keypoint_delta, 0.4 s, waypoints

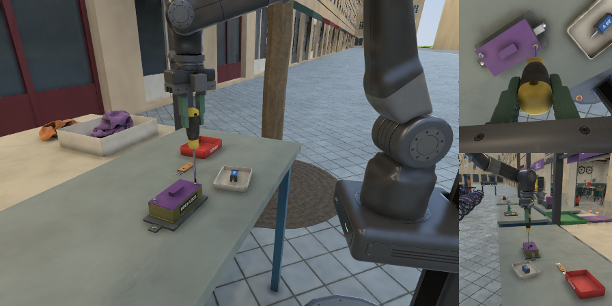R -89 176 633, 0 100 1, 78 0 63, 31. Base. Camera 404, 0 38 93, 100 0 0

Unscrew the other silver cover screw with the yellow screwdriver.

R501501502536501512464501487 B500500500
